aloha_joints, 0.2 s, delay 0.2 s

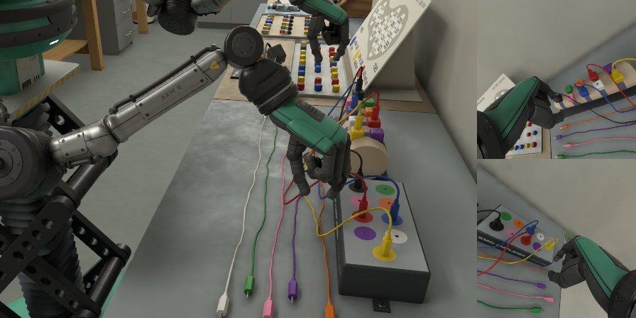R joints 37 24 -20 96 9 -86 27, 595 -250 148, 5 -11 -99, 98 -19 7, 12, tips 15 28 124, 15 65 125, 6 43 74, -10 40 66, -21 39 60. L joints 54 27 -37 92 19 -91 40, 613 190 208, 5 9 -99, -98 -19 -7, 11, tips 15 -28 124, 15 -66 125, 6 -43 74, -10 -40 66, -22 -39 59. Torso joints 309. Base. Camera 555 -814 508, -12 86 -49, 99 14 1
[0.947, 0.469, -0.648, 1.612, 0.333, -1.592, 0.695, 0.12, 0.015, -0.028, 0.124, 0.015, -0.066, 0.125, 0.006, -0.043, 0.074, -0.010, -0.040, 0.066, -0.022, -0.039, 0.059, 0.641, 0.419, -0.351, 1.683, 0.164, -1.498, 0.476, 0.12, 0.015, 0.028, 0.124, 0.015, 0.065, 0.125, 0.006, 0.043, 0.074, -0.010, 0.040, 0.066, -0.021, 0.039, 0.060, 0.309, 0.000, 0.000, 0.000]

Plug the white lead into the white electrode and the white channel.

[0.792, 0.733, -0.688, 1.946, 0.326, -1.703, 0.617, 0.11, 0.015, -0.028, 0.124, 0.015, -0.066, 0.125, 0.006, -0.043, 0.074, -0.010, -0.040, 0.066, -0.021, -0.039, 0.059, 0.505, 0.591, -0.415, 1.878, 0.111, -1.556, 0.403, 0.12, 0.015, 0.028, 0.124, 0.015, 0.065, 0.125, 0.007, 0.044, 0.074, -0.010, 0.041, 0.066, -0.021, 0.039, 0.059, 0.309, 0.000, 0.000, 0.000]
